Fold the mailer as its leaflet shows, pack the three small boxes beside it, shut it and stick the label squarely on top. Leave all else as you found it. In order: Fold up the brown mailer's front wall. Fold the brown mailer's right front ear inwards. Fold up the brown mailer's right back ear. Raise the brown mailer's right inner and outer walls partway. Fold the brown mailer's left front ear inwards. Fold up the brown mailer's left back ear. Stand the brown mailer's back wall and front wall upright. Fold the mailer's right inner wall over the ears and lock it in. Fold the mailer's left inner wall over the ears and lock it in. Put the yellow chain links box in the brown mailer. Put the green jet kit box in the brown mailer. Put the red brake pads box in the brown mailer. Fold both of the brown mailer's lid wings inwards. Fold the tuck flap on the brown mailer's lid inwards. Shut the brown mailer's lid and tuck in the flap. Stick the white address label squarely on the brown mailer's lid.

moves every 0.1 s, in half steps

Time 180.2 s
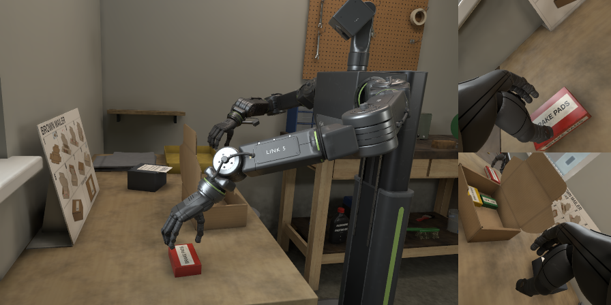C513 R494564564475596487443475422048t512509604i518570606m503570605r489570602l477572592e556528653 L479590425500600500596500529048t513491605i518430606m503430605r489430602l476425592e572522418

Lt500503500i500499500m500499500r500499500l500498499
L503498502500498500500t500506500i500494500m500494500r500494500l500497499
L504500500500496500500t500510500i500490500m500490500r500490500l500493497
Lt500510500i500490500m500490500r500490500l500493497
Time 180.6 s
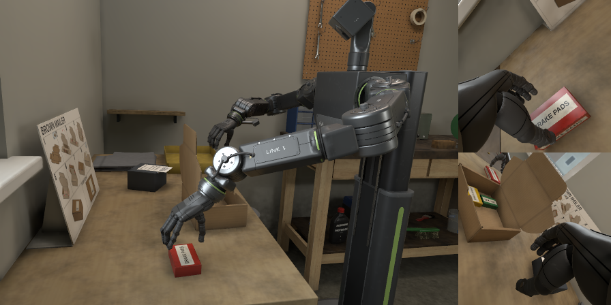C513 R494564564475596487443475422048t512509604i518570606m503570605r489570602l477572592e556528653 L479590425500600500595500531066t513500605i518421606m503421606r489421603l477421590e572522418

Ll500494497
Lt500502500
L502498501
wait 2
L502520501
L502544501
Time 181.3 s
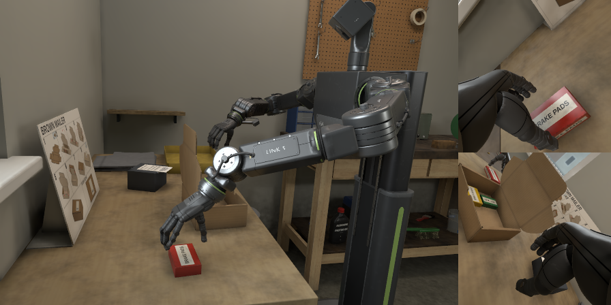C513 R494564564475596487443475422048t512509604i518570606m503570605r489570602l477572592e556528653 L479591425500600500595500531074t512504605i518418606m503418605r489418603l477420590e572522418

L502564501
L500568500t500498500i499502500m500502500r500502500l500503501
L502552501t500496500i499504500m500505500r500504500l500505502
L503532499t500496500i500504500l499506502
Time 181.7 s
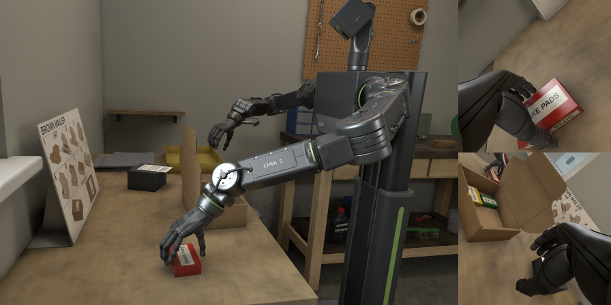C513 R494564564475596487443475422048t512509604i518570606m503570605r489570602l477572592e556528653 L479601425500600500595500531070t513502605i517420606m503420605r489419602l478424591e570527421

Lt500496500i500503500m500505500r500504500l499505500
Lt500496500i500503500m500505500r500504500l499502500
Li500503500m500505500r500504500l500498499
Lt500497500i500503500m500505500r500504500
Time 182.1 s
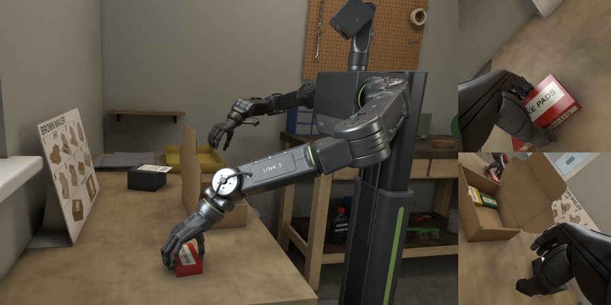C513 R494564564475596487443475422048t512509604i518570606m503570605r489570602l477572592e556528653 L479602425500600500595500531059t513497605i517424606m503426605r489424602l477427592e570528421

L502498501t500497500i500503500m500505500r500504500l500497500
Lt500496500i500503500m500502500r500504500
Lt500501500i500503500m500500499r500505500
L502494501i500504500r500505500
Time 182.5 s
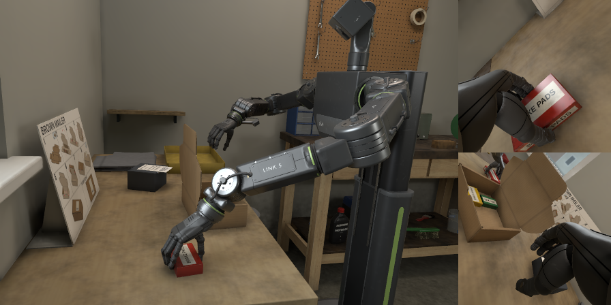C513 R494564564475596487443475422048t512509604i518570606m503570605r489570602l477572592e556528653 L479602425500600500595500531056t513496605i517427606m503428605r489429602l477424591e570528421

L502474501t500499500i500499500m500501500r500500499
L502450501t500492500i500500499m500502500r500500499
L502430501t500487500i500503500m500503500r500501500e511466485
L502424501t500487500i500505500m500503500e511464485
